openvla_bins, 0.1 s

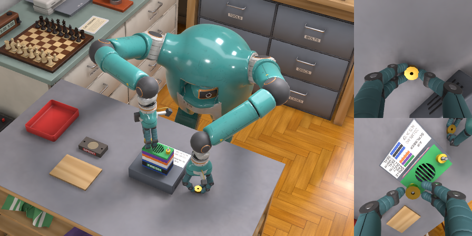R -101 76 1672, -3 74 68, 30 65 -70, 31, tips 0 -24 146, 12 23 147, -12 24 147. L 73 251 1712, -2 73 68, -99 8 -12, 17, tips 0 17 145, 12 -18 147, -12 -17 146. Base. Camera 1366, 3 -73 -68

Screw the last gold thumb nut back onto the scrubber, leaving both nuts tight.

128 129 128 129 97 99 63 128 128 128 128 128 128 128 128 128 128 128 128 128 128 128 4 128 128 128 128 128 128 128 128 128 128 128 128
